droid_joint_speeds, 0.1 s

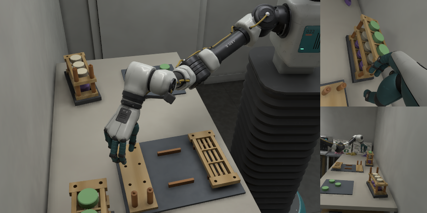R joints 46 52 66 35 -78 6, 520 -660 228, 5 -3 -100, 89 -46 5, 38, tips 15 21 124, 24 73 125, 6 74 126, -10 41 66, -21 39 59. Torso joints 401. Base. Camera 1187 -577 912, -79 1 -61, 1 100 1

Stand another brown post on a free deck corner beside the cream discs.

[0.00, 0.01, -0.01, 0.01, 0.01, -0.01, 0.60, 0.000, 0.000, 0.000, 0.000, 0.000, 0.000, 0.000, 0.000, 0.000, 0.000, 0.000, 0.000, 0.000, 0.000, 0.000, 0.000, 0.025, 0.020, 0.09]
